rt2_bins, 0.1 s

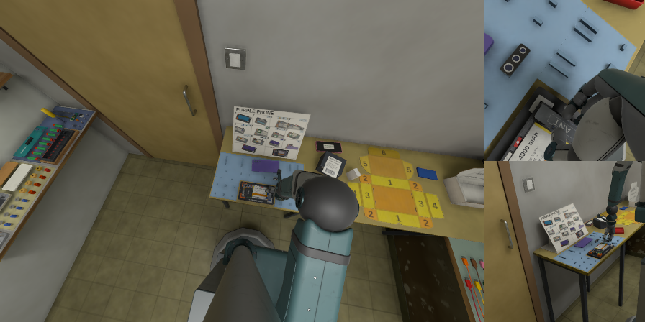R 41 452 37, -60 10 -80, 80 -5 -60, 8, tips 18 29 107, 18 61 108, 6 43 71. Base. Head 100 66. Camera -71 232 908, -7 40 -91, 98 18 0

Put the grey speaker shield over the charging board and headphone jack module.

0 128 128 127 129 128 129 240 128 128 128 128 128 128 128 128 128 128 128 128 128 128
